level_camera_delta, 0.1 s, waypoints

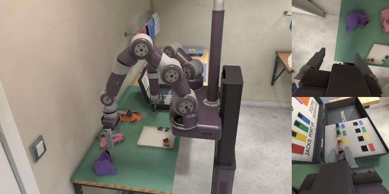R 54 974 1751, 17 62 77, 98 0 -21, 30. L -197 749 1014, 0 100 0, 24 0 97, 94. Base. Camera 1040, -3 47 88, 100 6 0

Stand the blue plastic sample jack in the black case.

R491445453487488502497 L500500500500500500500 B500501500
